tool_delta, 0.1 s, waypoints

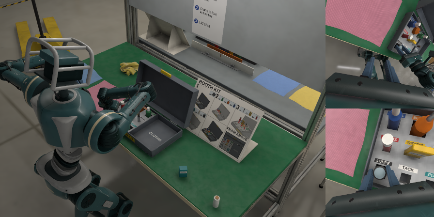R -281 1238 1417, 11 92 38, 95 2 -31, 35. L -473 1110 1504, 41 88 -24, 77 -47 -43, 30. Base. Camera 2094, 1 65 76, 100 -1 0

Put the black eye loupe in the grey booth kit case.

R500499502499500500496 L499500500500500500500 B500500500
